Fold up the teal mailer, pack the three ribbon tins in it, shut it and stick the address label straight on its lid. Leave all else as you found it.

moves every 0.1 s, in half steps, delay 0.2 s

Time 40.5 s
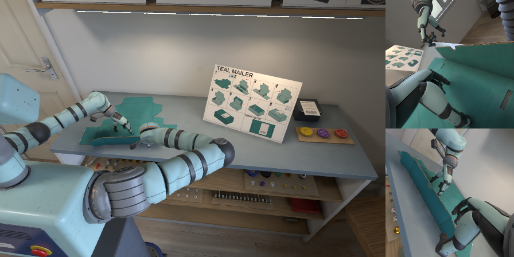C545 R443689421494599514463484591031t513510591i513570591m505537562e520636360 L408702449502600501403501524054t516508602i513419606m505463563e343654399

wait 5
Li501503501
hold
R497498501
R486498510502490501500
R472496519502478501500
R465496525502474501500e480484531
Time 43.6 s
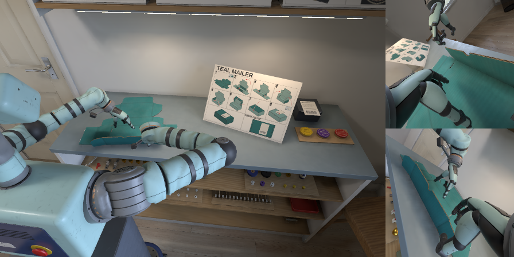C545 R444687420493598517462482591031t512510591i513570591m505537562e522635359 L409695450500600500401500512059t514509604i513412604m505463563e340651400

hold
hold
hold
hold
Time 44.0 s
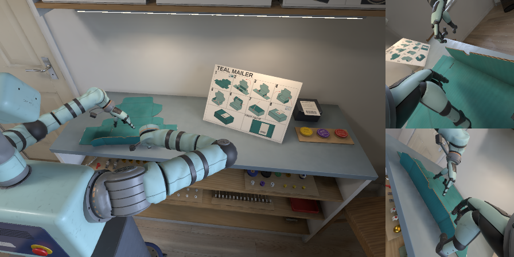C545 R444687419494598517465482592031t512510591i513570591m505537562e522636358 L409695451500600500401500512061t513511603i513412604m505463563e340651400

hold
R497498497
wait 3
B501497504
B504485516
B508471532
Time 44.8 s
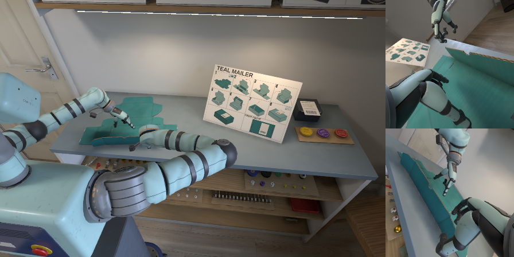C545 R444687419494598516464483592031t512510591i513570591m505537562e522636359 L409695451500600500401500512061t513511603i513412604m505463563e341651400

B511460544
B511458547
B510464540
B506478525
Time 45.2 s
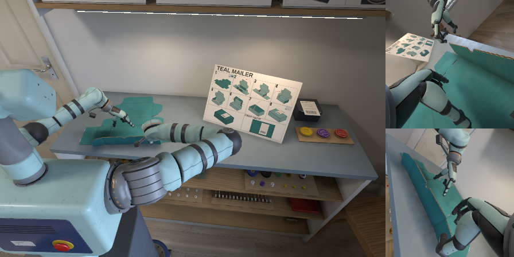C545 R447687426492598516454482587031t512510591i513570591m505537562e531636375 L409695454500600500400500500061t513511603i513412604m505463563e347651395

hold
hold
hold
hold
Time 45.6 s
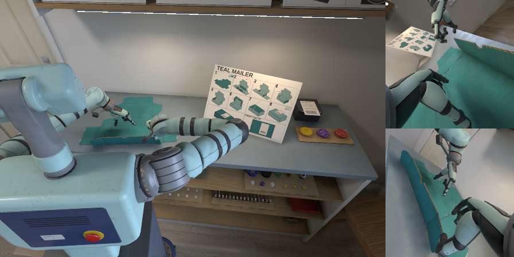C545 R447687429491598515450483585031t512510591i513570591m505537562e533636383 L407695455500600500400500495061t513511603i513412604m505463563e347652393

R512500502499500502500
L508498501
hold
hold
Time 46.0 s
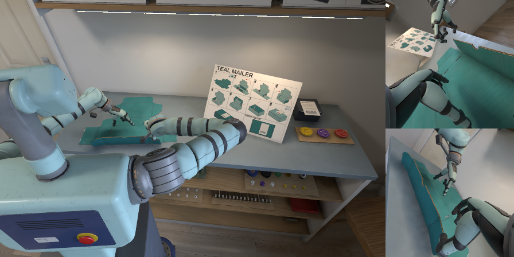C545 R448687429491598515450483585031t512510591i513570591m505537562e534636382 L408695455500600500400500495061t513511603i513412604m505463563e348651393

hold
hold
R501514498 L500514494
R503530499 L501530492
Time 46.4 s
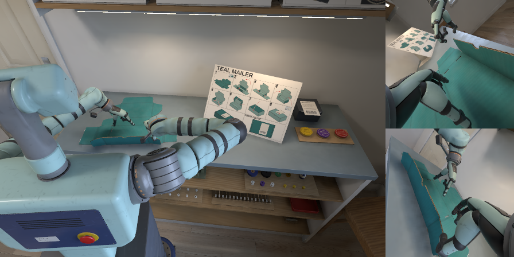C545 R447687429491598515450483585031t512510591i513570591m505537562e534636382 L407695455500600500400500495061t513511603i513412604m505463563e348651393

R501536498 L500532494
R501532498 L498526495
R499518497 L498522495
L499520497
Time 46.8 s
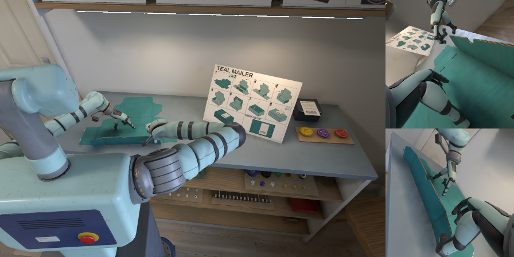C545 R447694429491598515450483585031t512510591i513570591m505537562e533641381 L408702454500600500400500495061t513511603i513412604m505463563e349655392

L497518497
Lt500498501
hold
Lt501497501
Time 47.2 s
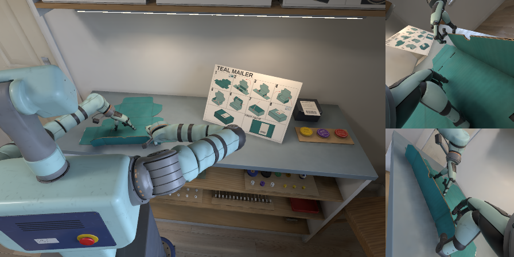C545 R447695428491598515450482585031t512510591i513570591m505537562e533641381 L408703454500600501400500495063t512512602i512411604m505463563e350655392

hold
Lt501496501
R499498502 Li501499500
Lt502495502
R499498502
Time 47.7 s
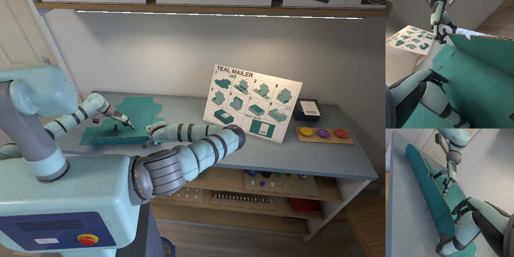C545 R447695429491598515450482585031t512510591i513570591m505537562e533641381 L408703454500600501400500495063t512513602i513411604m505463563e350655392

Lt502494502
hold
hold
R508494524
R514492548500498500500 Lt502494502
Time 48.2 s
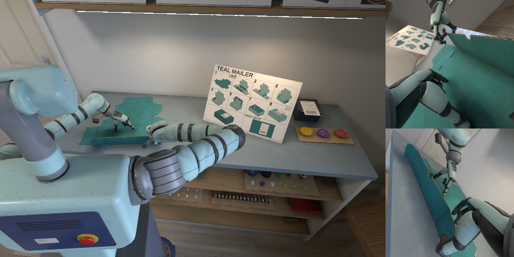C545 R448695429491598515450482585031t512510591i513570591m505537562e533641381 L408703454500600501400500496063t513512603i513410604m505463563e350655392

R506490553500488500500 L499516497498500499500t502493502i501501500
R490490550500480500500
R482492538500478500500
R480492525500478500500
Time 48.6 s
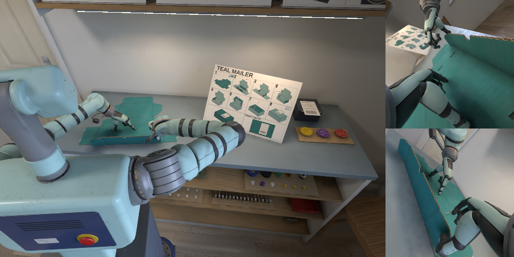C545 R449694437490598514447483583031t513510591i513570591m505537562e532638383 L408703454500600501400500496063t513512603i513410604m505463563e350655392

R479492518500478500500 Lt502492502
R477494515500478500500t500501499
R474496512500476500500 Li501502501
R472496507500474500500e475470527 Lt502491503
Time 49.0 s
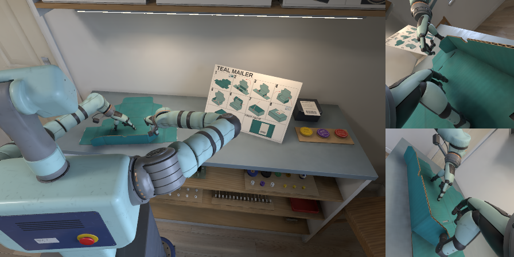C545 R444693443488599512432483571032t513509591i513570591m505537562e527632389 L408703454500600500400500496063t513512603i513410603m505463563e350655392

R469496503500474500500e473466528
R470496502500474500500 Li501503501
R473498499500474500500 Lt502490502
R474498495500474500500 Li501504501
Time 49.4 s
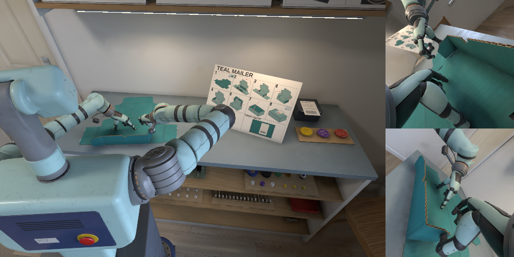C545 R438693445486598510419483556031t513510591i513570591m505537562e522626395 L408703454500600500400500496063t513512603i513410603m505463563e350655392

R473498492500476500500 Li500505501
R472498490498476499500 Li500507502
R468500482498470499500 Lt501491502i500509503
R465500472500466500500 Lt501493501i500511503
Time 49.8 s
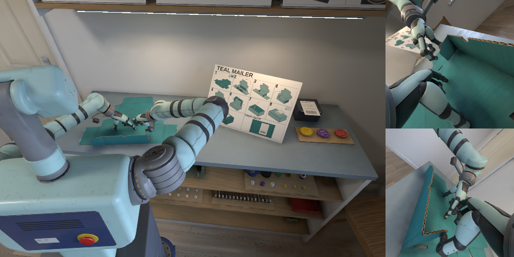C545 R433692444484598508411482542031t513510591i513570591m505537562e518623398 L408703454500600500400500496063t513512603i513410603m505463563e350655392

R471500468500466500500 Lt501494501i500513503
R478498466499468502500t501499500 Li501514503
R486498467499474502500 Li501515504
R491500473500482500500 Lt501494501i501515504
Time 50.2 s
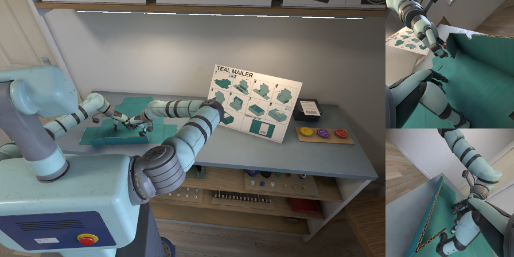C545 R426693437483599503403483517031t512510591i513570591m505537562e515630399 L408703454500600500400500496062t513512603i513411603m505463563e350655392

R495500483
R499500497500500500500
R506500519500514500500
R515498535500528500500
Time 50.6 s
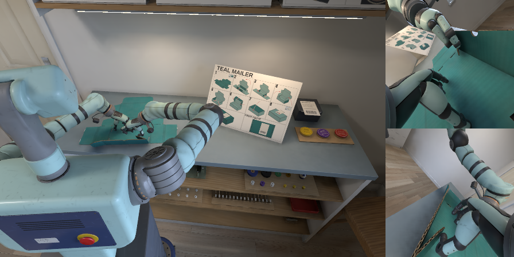C545 R424693432483598502402482506031t513509591i513570591m505537562e515632398 L408703454500600500400500496062t513512602i513412604m505463563e350655392

R523496541500534500500e506466502
R531492537500536500500e508458501
R536478528500536500500e514448497
R540466523500534500500e518440492
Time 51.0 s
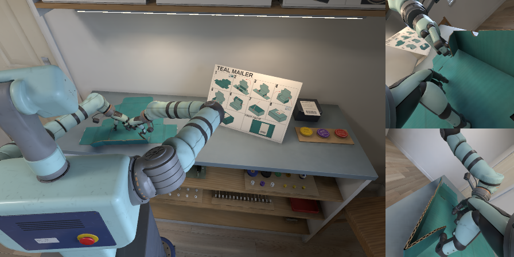C545 R427693439483598504404482523031t513509591i513570591m505537562e515628399 L408703454501600500400501496062t513512602i513412604m505463563e350655392

R543460522500534500500t499500500e519446488
R547460528500534500500
R550476544502532501500
R553494564501530503500
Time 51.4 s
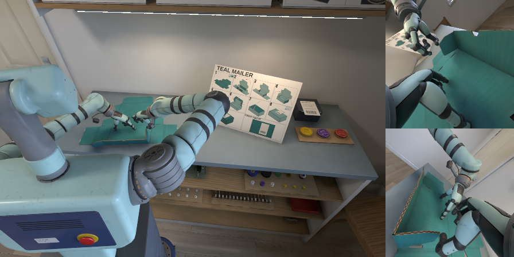C545 R437685445485598509415482550031t513509591i513570591m505537562e521614396 L408703454501600500400501496062t513513602i513412604m505463563e351655392

R553510577503526503500
R547522581503524503500
R539538578503522503500
R531552573504520501500 Li502514503
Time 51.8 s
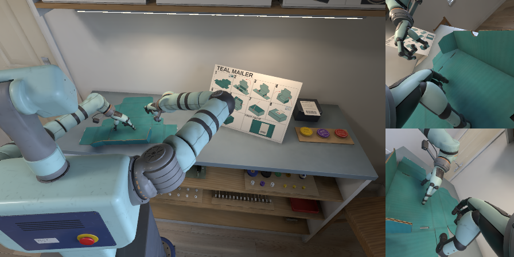C545 R449685460485598514428480566031t512509591i513570591m505537562e521617396 L408703454501600500400501496062t513513602i513412604m505463563e350655392

R520568563504518501500
R509574550502516501500e451554523
R502548530
R500516513
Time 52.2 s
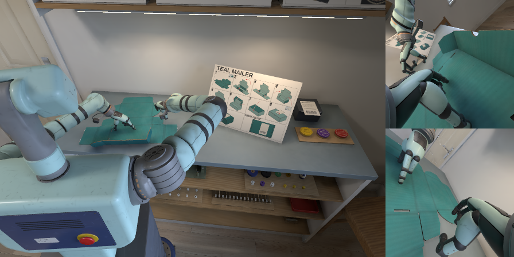C545 R454696473485597517438478575031t512509591i513570591m505537562e516625398 L408703454501600500400501496062t513513602i513412604m505463563e350655392

L495518496
Lt500493501
hold
hold
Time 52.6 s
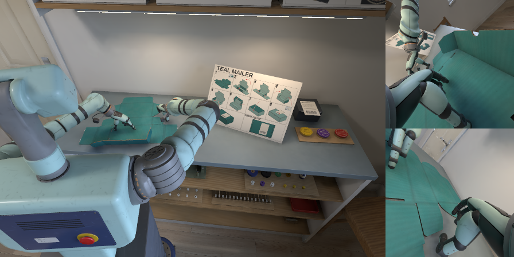C545 R455702477486597518440477577031t512509591i513570591m505537562e512629400 L408703454501600500400501495062t513512602i513413604m505463563e350655392

Li501514503
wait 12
Lt500493501
hold
hold
hold
hold
hold
hold
hold
hold
hold
hold
hold
Lt500492502
hold
hold
hold
hold
hold
hold
hold
hold
Lt500492502
hold
R498500499501502498500 Lt499492502
R496508499
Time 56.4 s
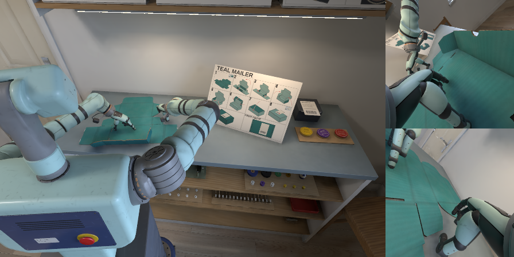C545 R455702477486597518440477577031t512509591i513570591m505537562e511629400 L408703454501600500400501495062t513512602i513413604m505463563e350655392

R494514498 Lt499492501
R492510497
R490502498 Lt500493501
R487502500t501500500
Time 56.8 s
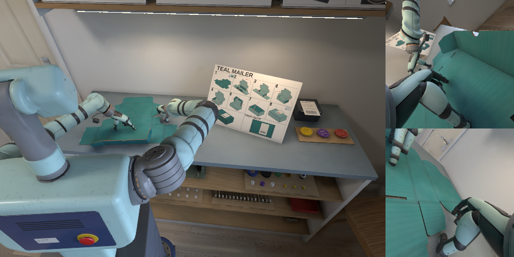C545 R454704477487597518441477577031t512509591i513570591m505537562e510630401 L408703454500600500400500495062t512512602i513413604m505463563e350655392

R487500500
R490492498t502500500
R491482501
R485462501t504501500
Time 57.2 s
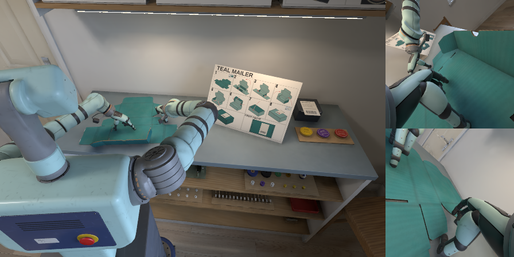C545 R452704477487597518441478577032t510509591i513570591m505537562e510630401 L408703454501600500400501495062t513512602i513413604m505463563e350655392

R483454500t505501500 Lt499494501
R504490500
R523528500t505501499
R518534502
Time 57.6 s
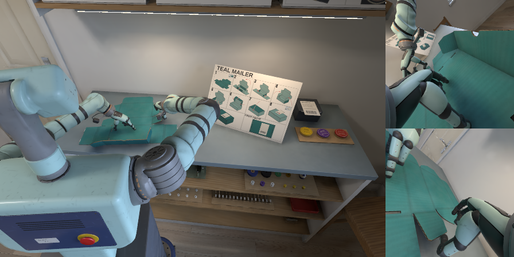C545 R452699477487597518441478577031t513509591i513570591m505537562e512627400 L408703454501600500400501495062t512512602i513413604m505463563e350655392

R500524500t499500500
R484510498
R478498501
R483490500t499500500
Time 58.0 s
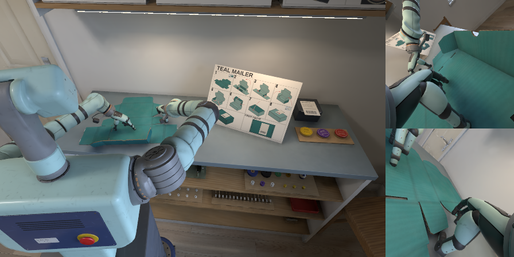C545 R453704477487597518441477577031t514510591i513570591m505537562e510631400 L408703454501600500400501495061t512512602i513413604m505463563e350655392

R485482501
R485472501
R481466499 Lt500494501
R475464499501496496500t504501499
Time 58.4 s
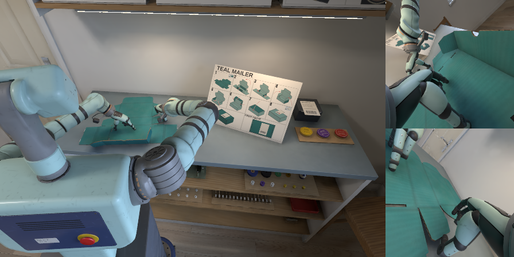C545 R451701477487597518441477577032t510509591i513570591m505537562e511629401 L408703454501600500400501495061t512512602i513413604m505463563e350655392

R471464498505490493500t504501499e490472509
R467466496507486492500
R465474496508482490500t502500500
R463480495510480489500
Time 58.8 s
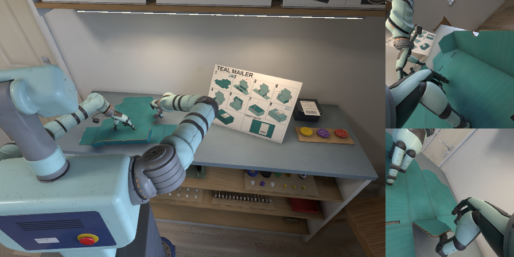C545 R445694477489597521435477572030t514510591i513570591m505537562e509624402 L408703454501600500400501495061t513512602i513413604m505463563e350655392

R462486494511480487500
R458498493511480487500t500499500
R454508492511478487500
R450512492513476488500t499499500
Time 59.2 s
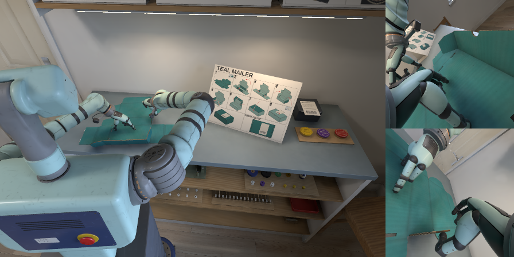C545 R437691476494596528423478560031t514510591i513570591m505537562e505623404 L408703454501600500400501495061t513512602i513413604m505463563e350655392

R448514491514478490500
R452522491516480491500
R458528493515482493500
R468530495515484495500
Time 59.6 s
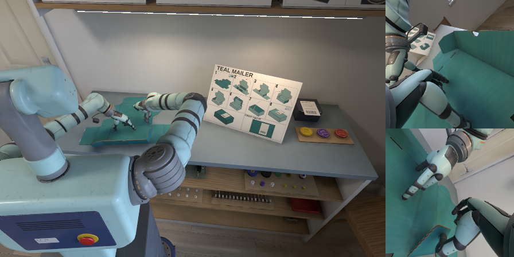C545 R427695474497593538412479543032t513509591i513570591m505537562e499627405 L408703454501600500400501495061t513512602i513413604m505463563e350655392

R476528495513488494500
R486524497508494496500t500501499
R492516499505496498500
hold
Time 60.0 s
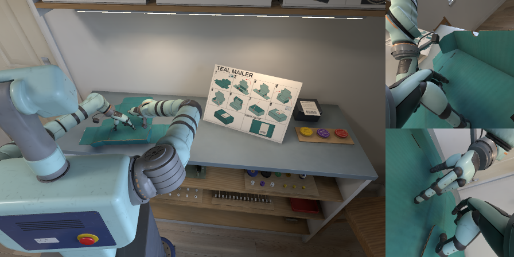C545 R422701473496589545408480533032t513509591i513570591m505537562e495634405 L408703454501600500400501495061t513512602i513413604m505463563e350655392

R504496500499502502500
R526468505489510507500
R550442508479518509500t500499500
R566436507477520511500t500499500
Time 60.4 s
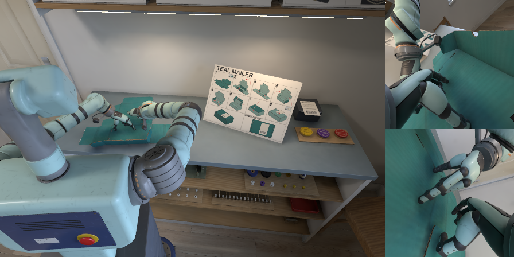C545 R422701473496589545408479534030t513511590i513570591m505537562e495635405 L408703454501600500400501495061t513512602i513413604m505463563e350655392

R574440502476520513500e539424493
R574444489478518513500e556448480
R571454475481516512500e566464471
R576480466483516511500
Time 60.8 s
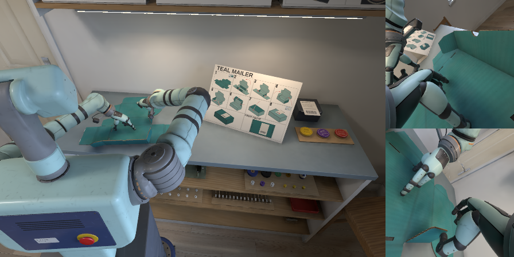C545 R439686474493595529417478551031t513510591i513570591m505537562e506616403 L408703454501600500400501495061t513512602i513413604m505463563e350655392

R583506460485516512500
R585516459487516512500
R583524460488516510500
R575540459491514507500
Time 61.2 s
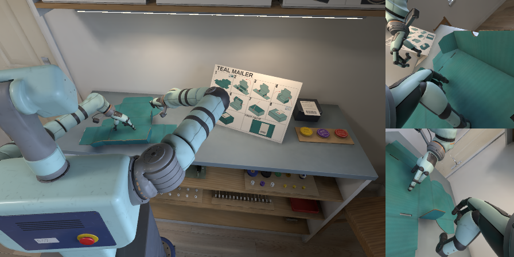C545 R457686466487597520426477563031t513510591i513570591m505537562e522614395 L408703454501600500400501495061t513512602i513413604m505463563e350655392

R561554461493512506500e531512475
R545558465497508503500e516508487
R531556469498506499500e529552474
R524544477498506499500e531560469
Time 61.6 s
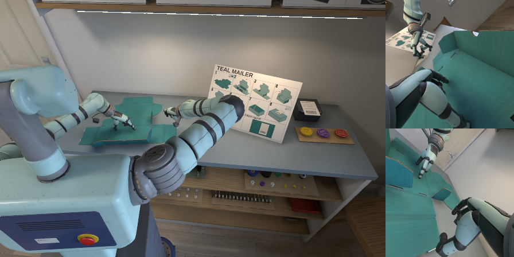C545 R471697458484597517433477570031t513510591i513570591m505537562e530616389 L408703454501600500400501495061t513512602i513413604m505463563e351654392

R515524488e514530484
R501504498e503506497
Re500498500
hold
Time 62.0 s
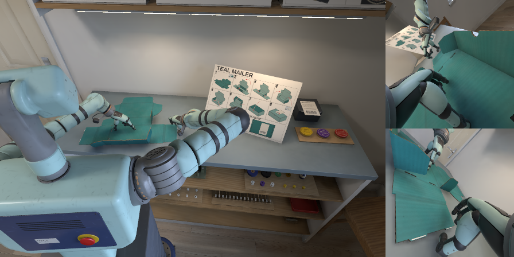C545 R474703455485597517435478572031t513510591i513570591m505537562e534624385 L408703454501600500400501495061t513512602i513413604m505463563e350655392

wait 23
Lt500494501
hold
Lt501494501
hold
hold
hold
hold
hold
hold
hold
hold
hold
hold
hold
R496506500
R493510502
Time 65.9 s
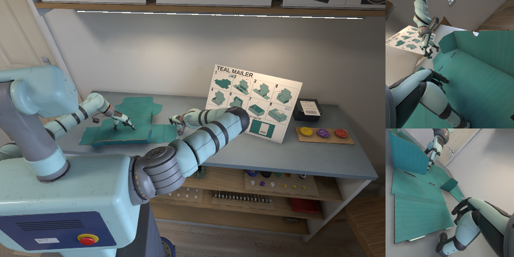C545 R474703455485597517435478572031t513510591i513570591m505537562e534624385 L408703454501600500400501496061t513512602i513413604m505463563e350655392

R489508500
R487502500
R487500500
R489498500
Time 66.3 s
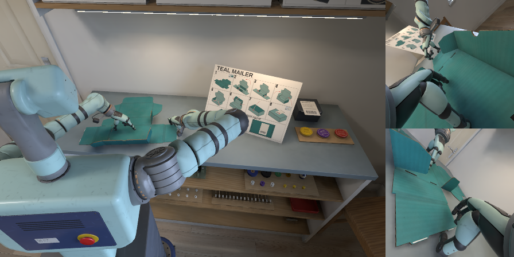C545 R473704455485598516435478572031t512510591i513570591m505537562e534627384 L408703454501600500400501496061t513512602i513413604m505463563e350655392

R489492500
R489482500t502500500
R489470500t503501500
R487464500t504501500
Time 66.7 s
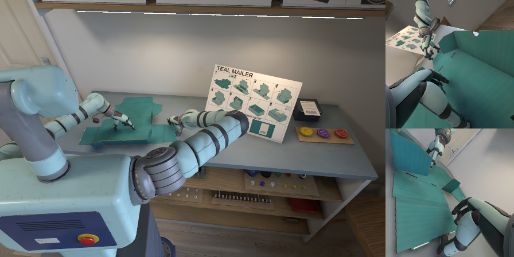C545 R472703455485598516435478572032t510509591i513570591m505537562e534627384 L408703454501600500400501496061t513512602i513413604m505463563e350655392

R483462500t505501500
R478464501t506502499
R476470502500500500500
R480476501t506502499
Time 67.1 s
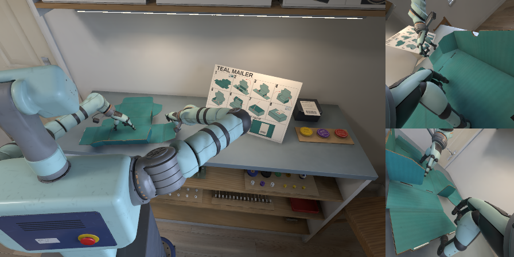C545 R470696454486598517434478572032t510508591i513570591m505537562e535624383 L408703454501600500400501496061t513512602i513413604m505463563e350655392

R508492501t506502499e499480502
R536514500e499474502
R535538502t500499500e497498503 Lt500495501
R518552502t497499500e493524506
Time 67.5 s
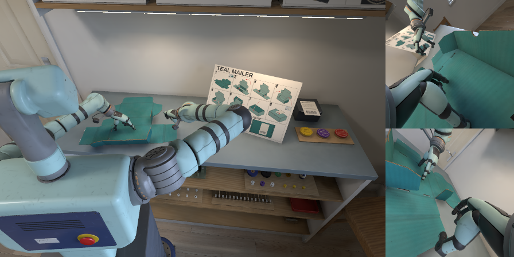C545 R470693455485598517434478572030t516511591i513570591m505537562e535621384 L408703454501600500400501496061t513511602i513413604m505463563e350655392

R506536502e493522506
R500512500t498499500e497508503
Rt499499500e500502500
hold
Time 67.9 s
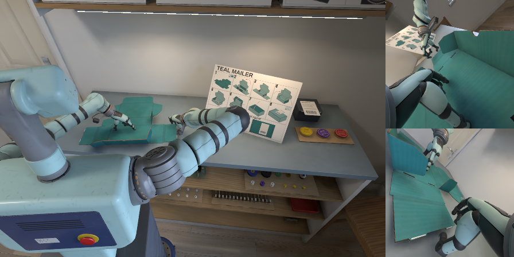C545 R474702455485597517434478572030t514510591i513570591m505537562e534623385 L408703454501600500400501496061t513512602i513413604m505463563e350655392

hold
hold
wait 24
R493504502500498500500
R489506502 Lt501495501
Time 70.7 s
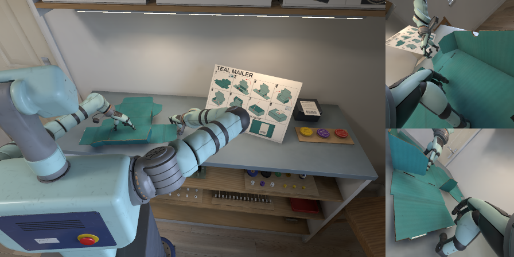C545 R474702455485598517434478572031t513510591i513570591m505537562e534623384 L408703454501600500400501495061t513512602i513413604m505463563e350655392

R485504501
R482498498
R485476499
R487456500
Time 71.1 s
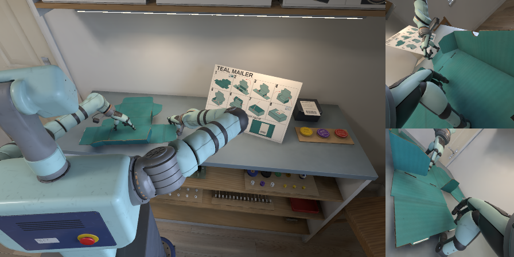C545 R472703455485598516434478572031t513509591i513570591m505537562e534626385 L408703454501600500400501496061t513512602i513413604m505463563e350655392

R481448499
R477446500
R468448499 Lt501495500
R461454501
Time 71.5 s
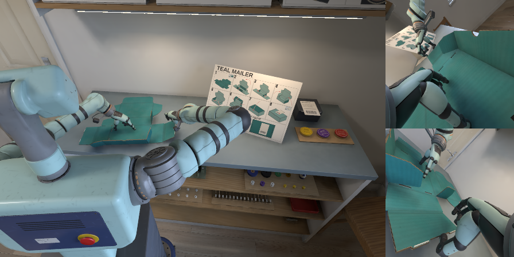C545 R469694455485597517434478572032t512509591i513570591m505537562e535623384 L408703454501600500400501496061t513512602i513413604m505463563e350655392

R455460500t502501500
R453468500 Lt501494501
R468482499
Lt501493502
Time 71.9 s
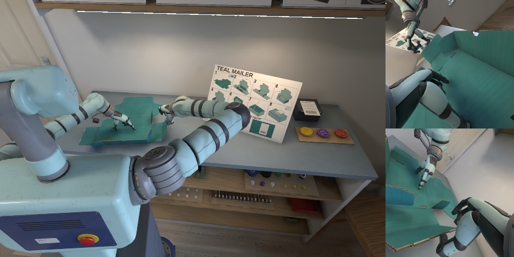C545 R460684454485598517434478572031t512509591i513570591m505537562e533620386 L408703454501600500400501496061t513512601i513413604m505463563e350655392

R496498500
Rt502500500 Lt501492502
hold
hold
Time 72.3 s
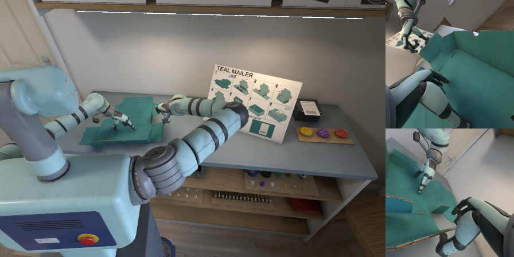C545 R459683454485598517434478572031t513510591i513570591m505537562e533620386 L408703454501600500400501496061t513512602i513413604m505463563e350655392

hold
hold
hold
hold
Lt502492502
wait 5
Rt501500499
hold
hold
Lt502493501
Rt500499500
hold
